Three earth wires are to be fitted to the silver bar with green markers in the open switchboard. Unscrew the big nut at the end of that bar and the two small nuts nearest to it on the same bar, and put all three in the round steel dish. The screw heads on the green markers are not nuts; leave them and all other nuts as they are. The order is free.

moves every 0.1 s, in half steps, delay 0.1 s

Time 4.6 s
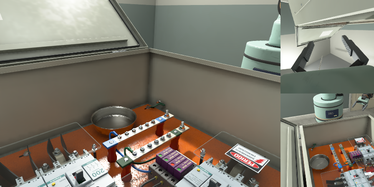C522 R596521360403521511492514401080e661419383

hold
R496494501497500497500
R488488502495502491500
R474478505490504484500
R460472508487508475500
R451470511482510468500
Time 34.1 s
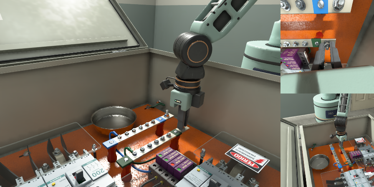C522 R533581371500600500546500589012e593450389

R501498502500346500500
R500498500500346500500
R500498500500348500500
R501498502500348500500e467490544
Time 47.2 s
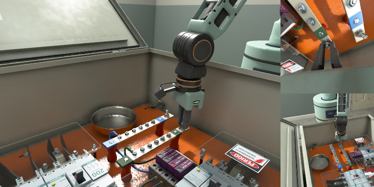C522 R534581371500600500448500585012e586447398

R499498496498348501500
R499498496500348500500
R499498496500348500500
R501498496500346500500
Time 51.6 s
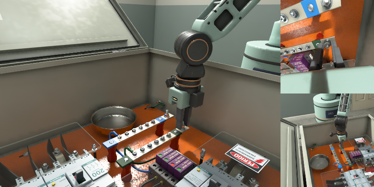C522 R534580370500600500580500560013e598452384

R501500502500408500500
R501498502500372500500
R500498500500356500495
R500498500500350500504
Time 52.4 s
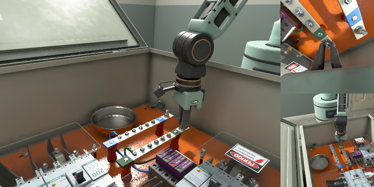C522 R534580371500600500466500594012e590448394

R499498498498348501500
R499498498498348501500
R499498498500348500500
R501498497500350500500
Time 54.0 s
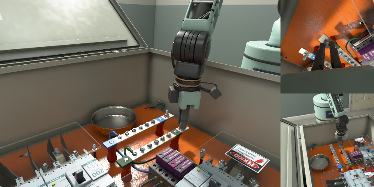C522 R533580370500600500510500401023e571450422

hold
hold
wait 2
R501500502500544500500
R500500500500590500500
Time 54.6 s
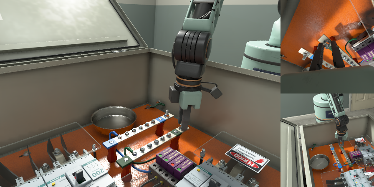C522 R534580370500600500510500401019e571449422

R500500500500630500500
R500500500500646500500
R500498500500650500500
R500498500500652500500
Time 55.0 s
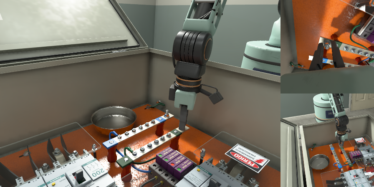C522 R534580371500600500447500415019e575447415

R500498500500652500500
R500498500500652500500
R500498500500652500500
R500498500500652500500
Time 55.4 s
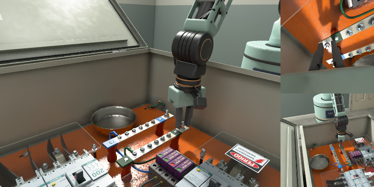C522 R534580371500600500402500481019e580446408

R500500500500652500500
R500500500500652500500e540504445
R500500500500652500500
R500498500500652500500
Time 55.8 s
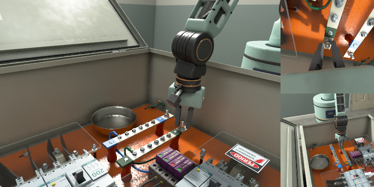C522 R534580371500600500420500559019e585447400

R500498500500652500500
R501498502502652499500
R500498500502652499500
R500498500500652500500
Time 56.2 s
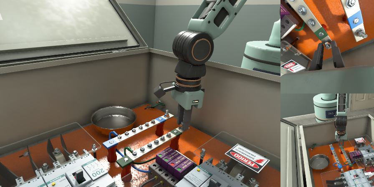C522 R534580371500600500489500599019e591448392

R500500500500652500500
R500500500500644500500
R500500500500612500500
R500498500501574502489
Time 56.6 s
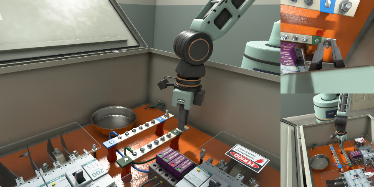C522 R533580371500600500564500577019e597451386

hold
R500498500500506500500
R500500500500458500500
R501500502500410500500
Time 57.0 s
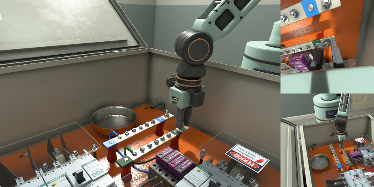C522 R534580370500600500579500561013e597452385

R500500500500372500500
R500500500500356500495
R500500500500350500504e465484540
R500500500500350500500
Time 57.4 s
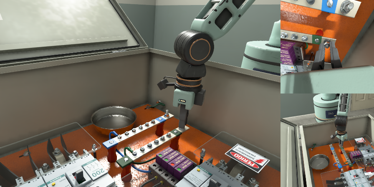C522 R534580371500600500526500597012e592449391

R500500500500348500500
R499500498500348500500
R499500498499348498500
R499500498499348498500
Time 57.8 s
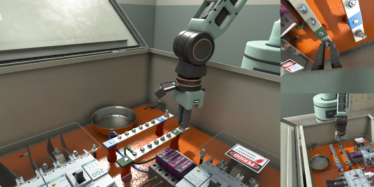C522 R534580371500600500447500585012e587447398

R499500498499348498500
R499500498498348501500
R501500497498348501500
R501500497498348501500
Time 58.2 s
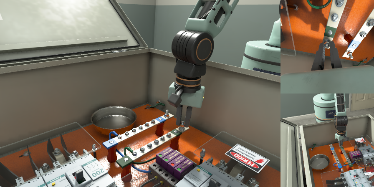C522 R533580371500600500402500519012e581446406

R501500497500348500500
R501500497500350500500
R501500497500350500500e469510545
R503500497499350498500
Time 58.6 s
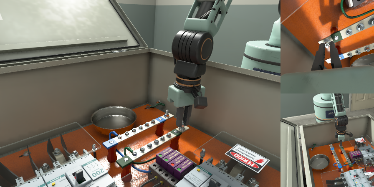C522 R533580371500600500419500442012e576447413

R503500497499348498500
R504500499499354498500
R504500499500386500500
R504500499500424500510
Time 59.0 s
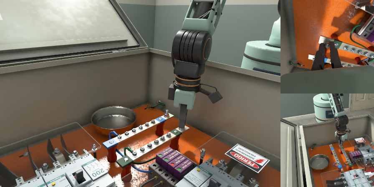C522 R533580371500600500486500401012e571449421

R504500499500462500507
hold
hold
hold
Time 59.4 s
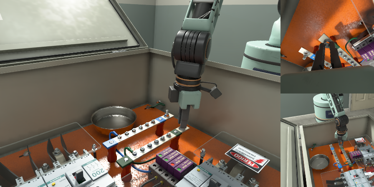C522 R533580370500600500510500401020e570450422

hold
R501498502500500500500
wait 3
R500500500
R500500500500524500500
R500500500500568500500
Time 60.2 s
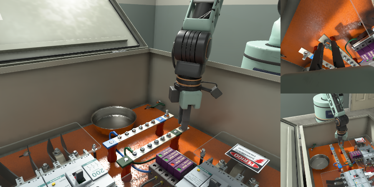C522 R533580371500600500510500401019e571449422

R500500500500610500500
R500498500500638500500
R500498500500648500500
R500498500500652500500
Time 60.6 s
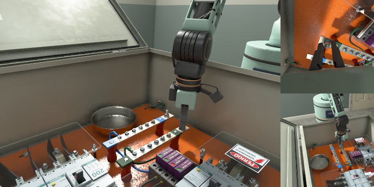C522 R533580371500600500456500410019e574448416

R500498500500652500500
R500498500500652500500e537492444
R500498500500652500500
R500498500500652500500
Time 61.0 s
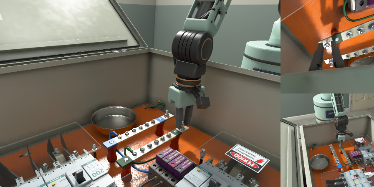C522 R534580371500600500404500471019e580446408

R500500500500652500500
R500498500500652500500
R500500500500652500500
R500500500500650500500
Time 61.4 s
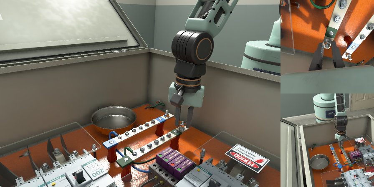C522 R534580371500600500414500551019e585446400

R500498500500650500500
R500498500502652499500
R502498499502652499500
R500500500502652499500
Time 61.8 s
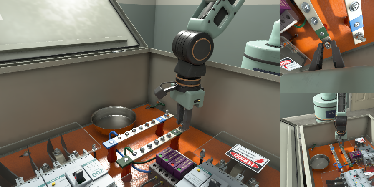C522 R533580371500600500479500598019e590448393

R500500500501652502500
R500500500501652502500
R500498500501632502500
R500498500500594500500
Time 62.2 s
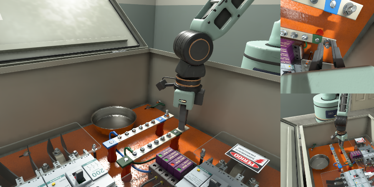C522 R533580370500600500557500582019e596451386

R500498500500554500489
hold
R500498500500482500500
R501500502500432500500e486492515
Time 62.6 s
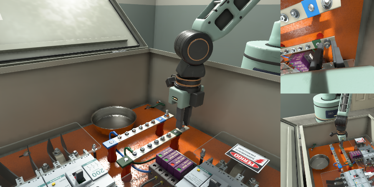C522 R533580370500600500580500560018e598452384

R501500502500388500500
R501500502500362500500
R500500500500352500495
R498500501500350500504
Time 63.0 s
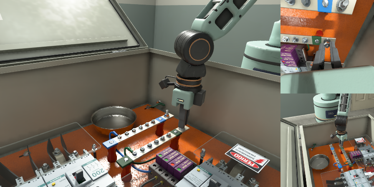C522 R534580371500600500536500593012e594449389

R498498501500348500500
R500498500499348498500
R499498498499348498500
R499498498500348500500
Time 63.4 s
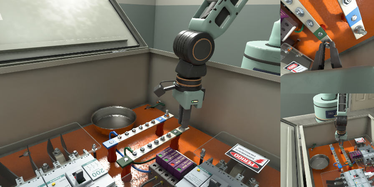C522 R534580371500600500456500590012e588447397

R499498498498348501500
R499498498498348501500
R499498498497348499500e467498546
R501498497499348498500
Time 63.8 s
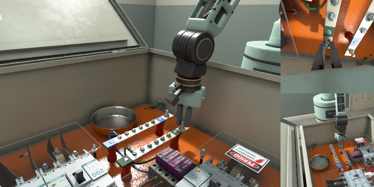C522 R533580371500600500404500529012e582446405

R501498497500350500500
R501498497500350500500
R501498497500350500500
R503498497499348498500
